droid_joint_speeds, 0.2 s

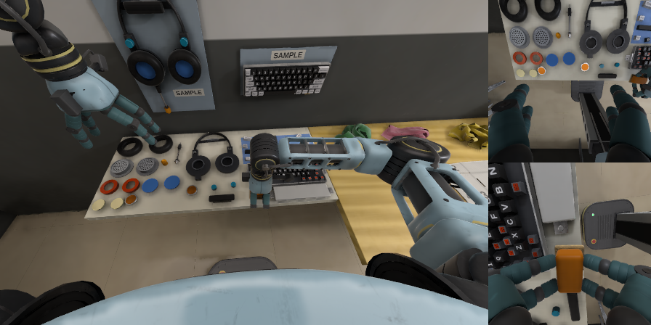R joints 69 35 -87 120 -109 91 91, 351 -70 45, 0 -1 -100, -99 11 0, 26, tips 19 -21 108, 19 21 108, -19 21 108, -19 -21 108. L joints 122 61 -95 114 -66 104 -35, 396 241 302, 0 0 -100, 0 -100 0, 112, tips 19 66 131, 19 -66 131, -19 -66 131, -19 66 131. Torso joints 718. Camera 126 -4 557, 57 -5 -82, -8 -100 0

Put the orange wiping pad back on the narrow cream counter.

[-0.14, -0.04, -0.13, -0.13, -0.19, -0.16, -0.03, 0.90, 0.000, 0.000, 0.000, 0.000, 0.000, 0.000, 0.000, 0.000, 0.000, 0.000, 0.000, 0.000, 0.00, 0.00, 0.00, -0.01, 0.00, 0.00, -0.01, 0.00, 0.000, 0.000, 0.000, 0.000, 0.000, 0.000, 0.000, 0.000, 0.000, 0.000, 0.000, 0.000, 0.000]
